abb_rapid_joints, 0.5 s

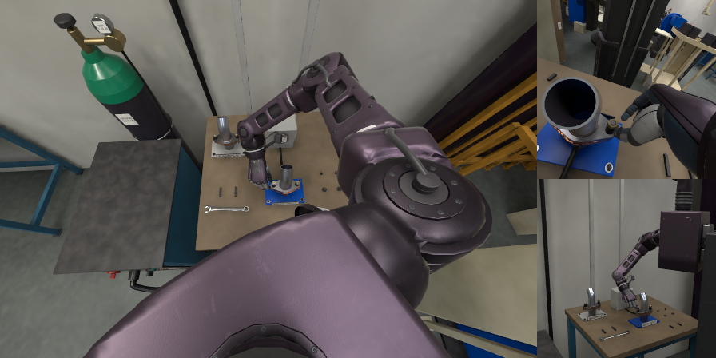R joints 72 34 -124 80 122 -67 -102, 326 -178 98, -23 -26 -94, -76 66 0, 6, tips 13 26 105, 13 53 105, 5 37 63, -8 34 56, -18 33 50. Torso joints 897. Base. Head -32 66. Camera 102 -33 735, 34 -22 -91, -53 -85 0
MoveAbsJ [72.3,34.3,-124.3,80.2,121.9,-67.5,-102.1], vmax, fine, tool0;
g_MoveTo 5.7;
Set_thumb [13.0,26.5,104.7];
Set_index [13.1,52.7,105.4];
Set_middle [5.5,36.9,62.5];
Set_ring [-8.1,33.9,55.6];
Set_little [-18.2,32.7,50.2];
Set_torso [896.8];
Set_base [0.0,0.0,0.0];
Set_head [-32.1,65.9];

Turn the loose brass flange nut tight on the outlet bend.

MoveAbsJ [71.9,36.6,-124.0,81.4,120.6,-67.7,-102.6], vmax, fine, tool0;
g_MoveTo 3.8;
Set_thumb [14.4,28.1,104.3];
Set_index [12.5,51.6,105.5];
Set_middle [5.5,36.8,62.6];
Set_ring [-8.1,33.9,55.7];
Set_little [-18.1,32.7,50.3];
Set_base [0.2,0.1,0.0];
Set_head [-32.0,65.9];
